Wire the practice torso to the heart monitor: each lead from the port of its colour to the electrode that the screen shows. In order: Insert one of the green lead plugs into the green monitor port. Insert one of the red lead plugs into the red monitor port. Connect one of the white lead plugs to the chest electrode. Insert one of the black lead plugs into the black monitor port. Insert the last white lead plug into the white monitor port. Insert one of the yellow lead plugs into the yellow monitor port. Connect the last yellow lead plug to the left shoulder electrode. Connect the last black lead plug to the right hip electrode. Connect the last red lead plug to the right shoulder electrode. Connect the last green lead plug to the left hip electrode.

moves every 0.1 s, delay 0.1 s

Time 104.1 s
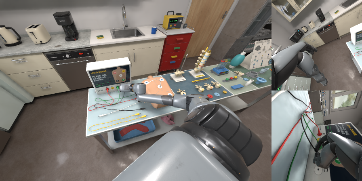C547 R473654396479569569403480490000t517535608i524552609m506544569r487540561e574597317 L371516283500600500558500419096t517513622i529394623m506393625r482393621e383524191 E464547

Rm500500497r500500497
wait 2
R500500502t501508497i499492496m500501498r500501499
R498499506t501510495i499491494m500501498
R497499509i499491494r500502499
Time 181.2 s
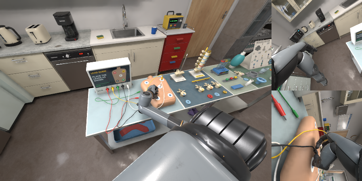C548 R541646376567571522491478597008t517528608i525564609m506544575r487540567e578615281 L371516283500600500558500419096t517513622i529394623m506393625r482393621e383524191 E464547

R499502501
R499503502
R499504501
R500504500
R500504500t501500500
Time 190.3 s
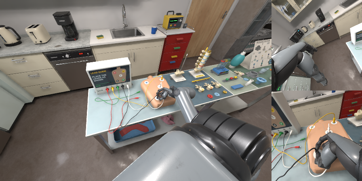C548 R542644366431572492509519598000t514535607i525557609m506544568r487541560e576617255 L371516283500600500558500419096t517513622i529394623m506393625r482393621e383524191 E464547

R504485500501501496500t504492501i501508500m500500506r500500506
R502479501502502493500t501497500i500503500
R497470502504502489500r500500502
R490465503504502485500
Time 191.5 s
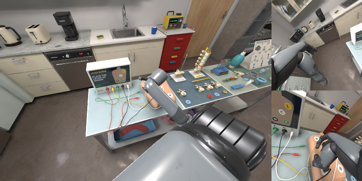C548 R519627374486599502518501598009t517528608i526564609m506544575r487540567e576616282 L371516283499600500558500419096t517513622i529394623m506393625r482393621e383524191 E464547

R464510510500498482500
R473514507500498482500
R483519504500497481500
R491523502501497481500
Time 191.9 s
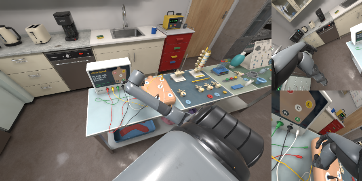C548 R506632378514599502515496599009t517528608i526564609m506544575r487540567e565614300 L371516283500600500558500419096t517513622i529394623m506393625r482393621e383524191 E464547

R495525501501498482500
R496526500501498482500
R496526500501498482500
R495526501501499482500e486497511
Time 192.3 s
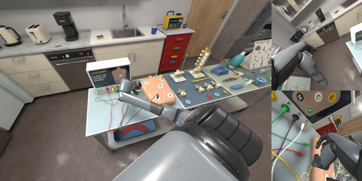C547 R504642378542591504510491599009t517528608i526564609m506544575r487540567e560613306 L371516283499600500558500419096t517513622i529394623m506393625r482393621e383524191 E464547

R495526501502499482500
R496525501503499483500
R496524500503500485500
R497521500502500487500
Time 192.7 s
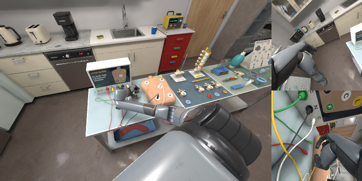C548 R503653379564577507506486599009t517528608i526564609m506544575r487540567e552612309 L371516283500600500558500419096t517513622i529394623m506393625r482393621e383524191 E464547

R498515500501500492500
R499509500501500497500
hold
R500502500
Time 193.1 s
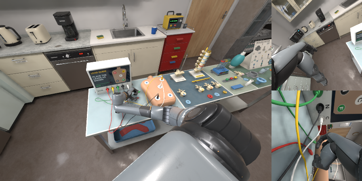C548 R503658379572569508505483598009t517528608i526564609m506544575r487540567e546613310 L371516283500600500558500419096t517513622i529394623m506393625r482393621e383524191 E464547

hold
hold
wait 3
R500499499
hold
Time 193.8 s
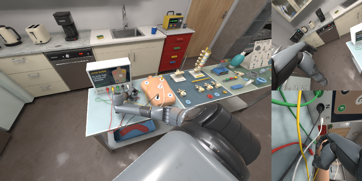C547 R503659379571569508505483598009t517528608i526564609m506544575r487540567e546613310 L371516283500600500558500419096t517513622i529394623m506393625r482393621e383524191 E464547

hold
hold
R501502500501499500500
R501505500503499500500
R501507500504500500500
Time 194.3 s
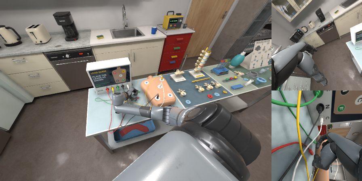C548 R503659379571569509504483598009t517528608i526564609m506544575r487540567e546613310 L371516283500600500558500419096t517513622i529394623m506393625r482393621e383524191 E464547

R501508500503500501500
R501508500502499501500
R501506500
R500505500
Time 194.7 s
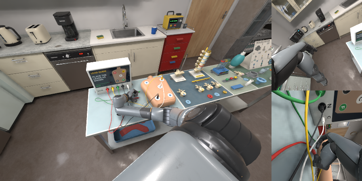C548 R503662379571569513504478598009t517528608i526564609m506544575r487540567e547614309 L371516283500600500558500419096t517513622i529394623m506393625r482393621e383524191 E464547

R499504500
Rt500505500i499495500
hold
R501500500i499495500
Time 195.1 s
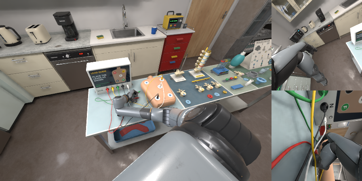C548 R503664379571569513503478597007t517529608i525563609m506544575r487540567e546614309 L371516283500600500558500419096t517513622i529394623m506393625r482393621e383524191 E464547

Ri499495500
Rt500502500i500495500
Rt500502500i500501500
R500501500t501503498i500496498m500500499r500500499
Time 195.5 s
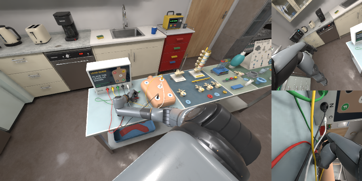C547 R503664379571569513503478597001t517533608i525557609m506544575r487540567e546614309 L371516283500600500558500419096t517513622i529394623m506393625r482393621e383524191 E464547

R500502500t501508495i499491494m500500497r500500497
R500502500t502511494i499487492
R500503499m500500497r500500497
Rt503513494i499486492m500500497r500500497
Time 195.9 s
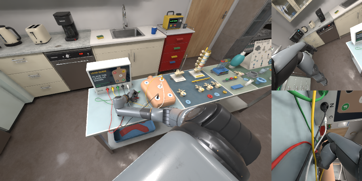C547 R503664379571569513503478597000t517534607i525557609m506544573r487541564e546614309 L371516283500600500558500419096t517513622i529394623m506393625r482393621e383524191 E464547

Rm500500497r500500497
Rm500500497r500500497
Rt503512494m500500497r500500497
R500504499
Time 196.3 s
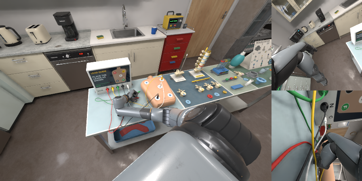C547 R503664379571569514503478597000t516534607i525557609m506544569r487541561e546614309 L371516283500600500558500419096t517513622i529394623m506393625r482393621e383524191 E464547

Rm500500497r500501498
R501503499
Rm500500497r500501498
hold
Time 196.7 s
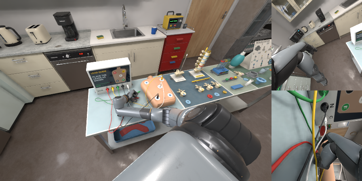C547 R503664379571569514503478597000t516534607i525557609m506544566r487541558e546614309 L371516283500600500558500419096t517513622i529394623m506393625r482393621e383524191 E464547

hold
R500498500t505518491i498481487m500501499r500501500
R501494500t505519490i498480486r500501500
R504484504500497500500t506520489i499479485
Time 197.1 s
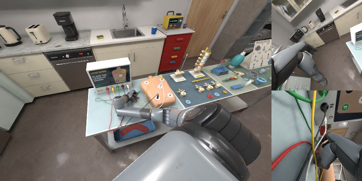C547 R503663379571570513503478598000t516534608i525556609m506545563r486542557e546614309 L371516283500600500558500419096t517513622i529394623m506393625r482393621e383524191 E464547

R506473507499493501500t505517491i499483488r500501499
R509463511497489503500t504513494i499486491m500500499
R512459515496487504500t504511495i499488492
R517461520496487505500t505513494i499486491
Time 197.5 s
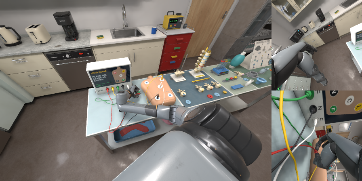C547 R506651383567572520492481598000t516534608i525556610m506545563r486543556e554611310 L371516283500600500558500419096t517513622i529394623m506393625r482393621e383524191 E464547

R520466525495489507500t505516492i499485489m500500501e535480507
R525473532495492510500t505518491i499483488
R529478537494495512500t505520489i499481486
R532482539494497513500t505522487i499480484
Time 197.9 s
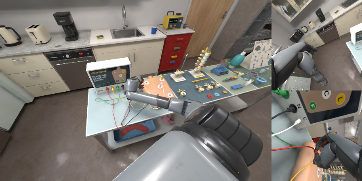C547 R515638395554581523480486597000t517533608i525556610m506545563r486543556e569604313 L371516283500600500558500419096t517513622i529394623m506393625r482393621e383524191 E464547

R532482540494497513500
R531483540494497513500
R530484537495497514500e513483506
R523488528495499515500
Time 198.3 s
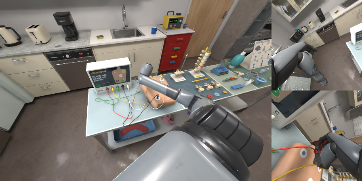C547 R527631412536592517477492597000t516534608i525556610m506545563r486543556e577597314 L371516283500600500558500419096t517513622i529394623m506393625r482393621e383524191 E464547

R515492518495501515500
R506497507496503516500
R500501499496505517500t506518490i499483487
R497504494495506518500t505513493i499487491m500500499
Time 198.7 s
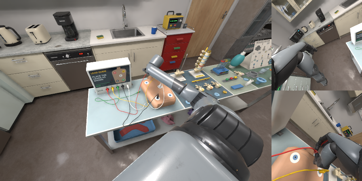C548 R532629418514599509481493598000t516534608i525556610m506545563r486543556e580594315 L371516283500600500558500419096t517513622i529394623m506393625r482393621e383524191 E464547

R497503495495506517500t504510495i499489493
R497504495495506517500
R498503495495506517500
R498503495495506518500
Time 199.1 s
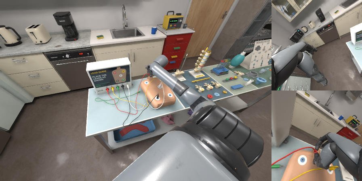C548 R530630415489599502491497600001t517533608i525556610m506545562r486543556e580597312 L371516283500600500558500419096t517513622i529394623m506393625r482393621e383524191 E464547

R497503495495506518500
R497503495495505517500
R497504495495505517500t503512494i499488492m500500501
R497504495495505517500
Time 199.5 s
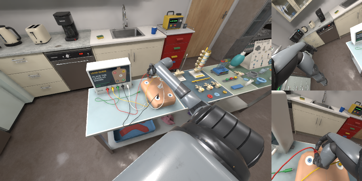C547 R528631413463593497499503600001t517533608i525556610m506545562r486543556e579601308 L371516283500600500558500419096t517513622i529394623m506393625r482393621e383524191 E464547

R497504495495505518500t503513494
R498505495495505518500i499487491
R498508496496505517500
R499512498496505515500
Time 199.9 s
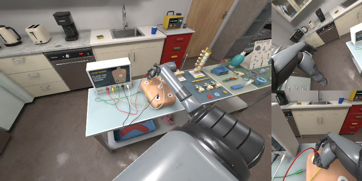C548 R526633411440579494505511599001t517533608i525556609m506545563r486543556e578606303 L371516283500600500558500419096t517513622i529394623m506393625r482393621e383524191 E464547

R500514499496504512500
R500512499498502508500
R500507500499501504500t502514493i499487492
R500504500
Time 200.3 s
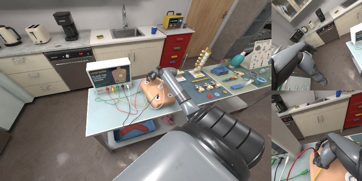C548 R525638410428569494507516598001t517533608i525556609m506545563r486543556e575609300 L371516283500600500558500419096t517513622i529394623m506393625r482393621e383524191 E464547

hold
hold
hold
R500502500499500500500
R500505501498500502500
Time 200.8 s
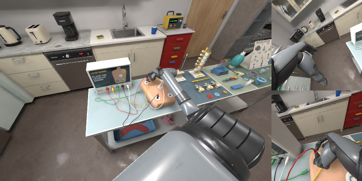C548 R525639411427569494507516598000t516534608i525556610m506545563r486543556e575609300 L371516283500600500558500419096t517513622i529394623m506393625r482393621e383524191 E464547

R500507501498500503500
R500507501
R500506500
R500506499
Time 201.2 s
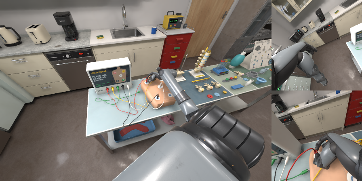C548 R525641411426566492507519598000t516534608i525556610m506545563r486543556e574609301 L371516283500600500558500419096t517513622i529394623m506393625r482393621e383524191 E464547

R500505499
R500505500t504516492i499485490
R500505500t504518491i498483489
Rt505520489i499482487
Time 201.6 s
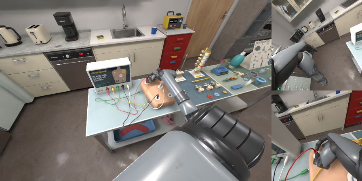C547 R525642411425566493507518598000t516533608i525556610m506545563r486543556e574610301 L371516283500600500558500419096t517513622i529394623m506393625r482393621e383524191 E464547

Rt505522487i499480485
Ri498479485
hold
R500505500t505524486i498478484
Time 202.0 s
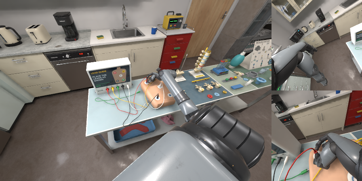C547 R525642411425566493507518598000t516533608i525556610m506545563r486543556e574610301 L371516283500600500558500419096t517513622i529394623m506393625r482393621e383524191 E464547

R500507500499500499500
R500507500
R501507500500500498500i498478483
R501508500
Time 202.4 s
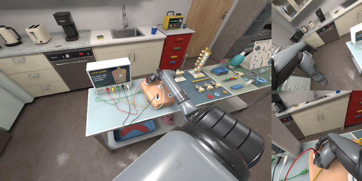C547 R525643411426567493507519598000t515533608i525555610m506545563r486543556e573610301 L371516283500600500558500419096t517513622i529394623m506393625r482393621e383524191 E464547

R500508500499500498500
R500507500499500498500
R500506499t507525485i498478483
hold
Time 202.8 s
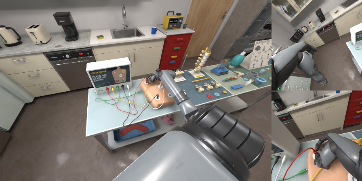C547 R525644411427568493507519598000t513533609i525554610m506545563r486543556e573610301 L371516283500600500558500419096t517513622i529394623m506393625r482393621e383524191 E464547

hold
hold
R500501501500500500500r500499501
Rt507519489i499485488m500499503r500499503
Rt505507496i500498496m500498507r500497506
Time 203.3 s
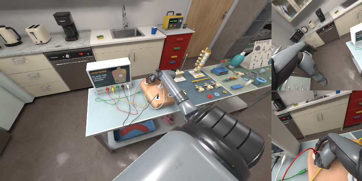C547 R525644411428569493508518598000t513533609i525554610m506545563r486543556e573610301 L371516283500600500558500419096t517513622i529394623m506393625r482393621e383524191 E464547

Rt504497499i501507499m500500507r500500507
Rt503496500i501509500m500500506r500498507
Rt502495500i501509501m500500505r500499505
Rt501497499i500503500m500500504r500500502
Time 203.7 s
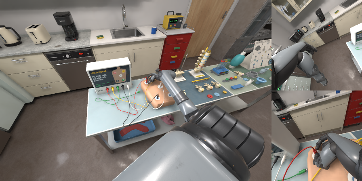C547 R525645411428569493508518598004t517531608i525560609m506544571r487541564e573610301 L371516283500600500558500419096t517513622i529394623m506393625r482393621e383524191 E464547

Rt500499499r500500502
R500499500t500501500i500499500r500500501
R499496499500500499500
R498493498500500497500
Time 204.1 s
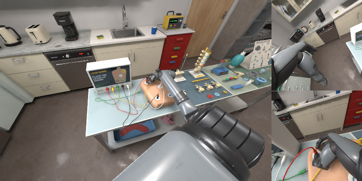C547 R525644411428569493508518598008t517529607i525563609m506544575r487540567e573610301 L371516283500600500558500419096t517513622i529394623m506393625r482393621e383524191 E464547

R497490499501500497500
R497489500501500497500
hold
R499498500
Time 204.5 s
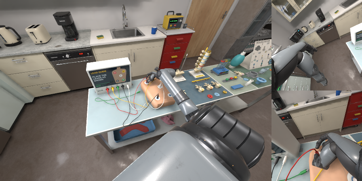C547 R524641411431572494509517598007t518530608i525563609m506544575r487540567e574609301 L371516283500600500558500419096t517513622i529394623m506393625r482393621e383524191 E464547

hold
hold
Rt500503500i500495500
hold
Rt500503500i500495500
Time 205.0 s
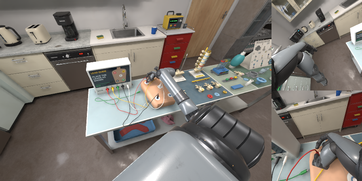C548 R524640411431572494509517598006t518530608i525562609m506544575r487540567e574609301 L371516283500600500558500419096t517513622i529394623m506393625r482393621e383524191 E464547

Rt500503500i500495500
Ri500495500
Rt500498500i500495500
Rt500500499i500499499
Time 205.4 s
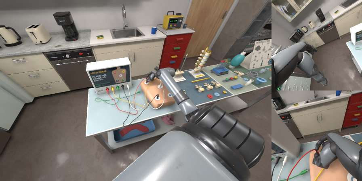C547 R524640411431572494509517598000t517534608i525555609m506544575r487540567e574609301 L371516283500600500558500419096t517513622i529394623m506393625r482393621e383524191 E464547

Rt500502498i500499498m500500499r500500499
Rt501507498i500496498m500500497r500500497
hold
Rm500500497r500500497
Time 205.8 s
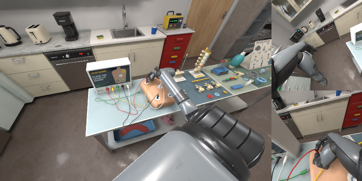C548 R524640411431572494509517598000t517534607i525553608m506544574r487540566e574609301 L371516283500600500558500419096t517513622i529394623m506393625r482393621e383524191 E464547

R500500500m500500497r500500497
Ri500496498m500500497r500500497
Rm500500497r500500497
hold
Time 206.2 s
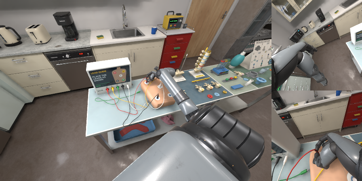C547 R524640411431572493509517598000t517534608i524553609m506544569r487540561e574609301 L371516283500600500558500419096t517513622i529394623m506393625r482393621e383524191 E464547

R500502500t501509496i500493496m500500497r500501497
R500506501t501511495i499492495m500500497
R500509501m500500497r500501498
R500510501m500501498r500501498
R500512501m500501498
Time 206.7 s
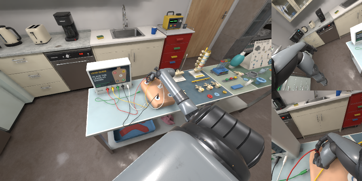C547 R524641412431572494508517598000t517534608i524551607m506544565r487541558e574609302 L371516283500600500558500419096t517513622i529394623m506393625r482393621e383524192 E464547

R500513501r500501499
R501513501
R502514501
R502515501
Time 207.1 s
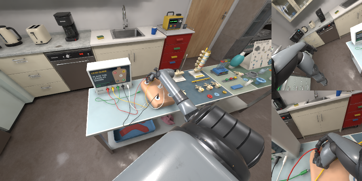C547 R523642412431572494508516598000t518535607i524550606m506545563r486543556e573610303 L371516283500600500558500419096t517513622i529394623m506393625r482393621e384524192 E464547

R502516500
hold
hold
R503514501
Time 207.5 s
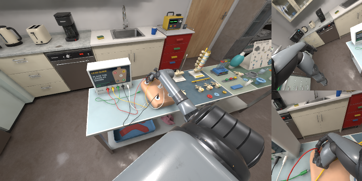C547 R523642412431572495508516598000t519535606i524549605m506545563r486543556e573610303 L371516283500600500558501419096t517513622i529394623m506393625r482393621e384524192 E464547

hold
hold
hold
R501504502499500500500
R501504501
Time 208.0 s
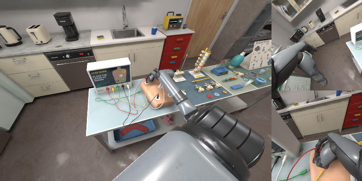C547 R523643412431572494508516598000t519535606i524549606m506545563r486543556e573610303 L371516283500600500558500419096t517513622i529394623m506393625r482393621e384524192 E464547

R501502501
R502500501
R502499502t500504499i500500499m500499503r500499502
Rt499496500i501509501m500498507r500499505
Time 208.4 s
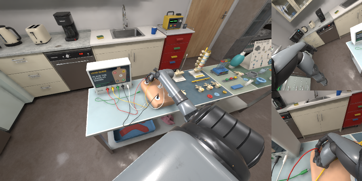C547 R522642411431572494508517598000t518538606i524549607m506545563r486543556e573610301 L371516283500600500558500419096t517513622i529394623m506393625r482393621e383524191 E464547

Rt499492501i501514502m500500507r500498509
Rt499491501i501514502m500500506r500499508
R501500500t499493501i501508501m500500506r500499505
R499500499t500497501i500503501m500500504 L500500499
